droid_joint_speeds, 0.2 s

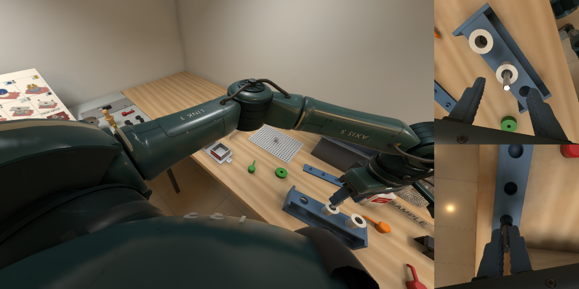R joints 96 106 -115 116 -100 74 -87, 270 -494 79, 0 0 -100, 99 15 0, 9. L joints 89 -13 -92 66 -90 87 -60, 420 -154 159, -1 0 -100, -65 76 0, 54. Torso joints 472. Base. Camera 96 44 540, 57 38 -73, 55 -83 0

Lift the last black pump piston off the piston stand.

[0.08, 0.10, 0.52, 0.21, 0.22, 0.57, 0.04, 0.93, -0.19, -0.02, -0.15, -0.07, -0.12, -0.17, -0.03, 0.51, 0.000, 0.000, 0.000, 0.00]
